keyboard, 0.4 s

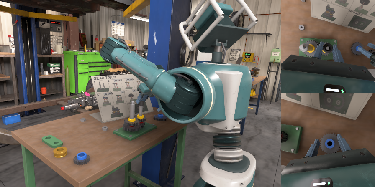R 144 372 1228, -55 81 19, 31 -1 95, 58. L 14 277 1044, -39 82 43, 75 1 66, 30. Base. Camera 1305, 1 22 98, 100 -4 0

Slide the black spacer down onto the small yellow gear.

L> f43 x10
